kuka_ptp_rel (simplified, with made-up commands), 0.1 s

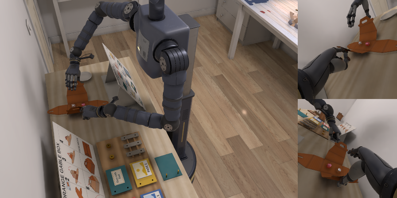R joints 47 69 -90 86 -5 39 55, 452 -281 115, 19 43 -88, 36 81 47, 96, tips 15 -13 123, 21 106 124, 4 106 125, -13 106 122, -27 102 104. L joints 2 11 -39 99 21 -37 -12, 444 -46 64, 24 -25 -94, -64 68 -34, 0, tips 32 -78 94, 29 -109 121, 5 -40 64, -10 -37 59, -22 -37 54. Torso joints 837. Base. Camera 547 1070 1271, -28 -65 -71, -92 40 -1

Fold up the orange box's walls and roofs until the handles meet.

R: PTP_REL {A1 0.82, A2 -0.24, A3 -0.29, A4 1.60, A5 -0.65, A6 -1.78, A7 1.15}
L: PTP_REL {A1 0.47, A2 -0.54, A3 -1.14, A4 0.40, A5 -1.93, A6 -0.72, A7 2.10}
